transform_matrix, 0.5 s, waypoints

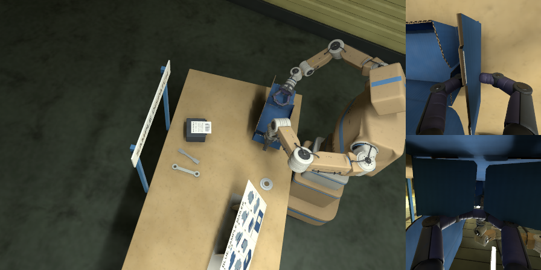R 453 -75 874, 16 96 -22, -99 16 -2, 0, tips 0 -7 129, 0 3 130. L 441 189 872, 0 -19 -98, -1 98 -19, 0, tips 0 17 130, 0 1 129. Base. Camera 557 1094 2525, 13 -43 -89, -92 -38 6
right matrix: -0.011 -0.987 0.160 0.453 -0.221 0.159 0.962 -0.075 -0.975 -0.025 -0.220 0.874; gripper: 0.000; thumb: 0.000 -0.007 0.129; index: 0.000 0.003 0.130
left matrix: -1.000 -0.012 0.003 0.441 -0.013 0.981 -0.191 0.189 0.000 -0.191 -0.982 0.872; gripper: 0.000; thumb: 0.000 0.017 0.130; index: 0.000 0.001 0.129
base: 0.000 0.000 0.000

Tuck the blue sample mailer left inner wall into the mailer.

right matrix: -0.022 -0.986 0.164 0.450 -0.207 0.165 0.964 -0.077 -0.978 -0.013 -0.208 0.862; gripper: 0.001; thumb: 0.000 0.008 0.118; index: 0.000 -0.020 0.111
left matrix: -1.000 -0.011 0.006 0.442 -0.012 0.992 -0.122 0.142 -0.004 -0.122 -0.992 0.887; thumb: 0.000 0.010 0.127; index: 0.000 0.007 0.124
base: 0.000 0.001 -0.001
